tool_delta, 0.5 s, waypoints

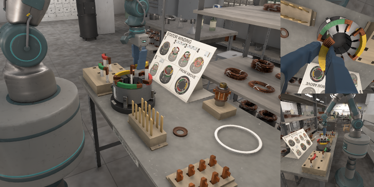R -11 352 936, 1 100 1, -46 -1 89, 18. Base. Camera 567, 0 46 89, 100 0 0

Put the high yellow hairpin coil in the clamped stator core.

R501499556500500500482
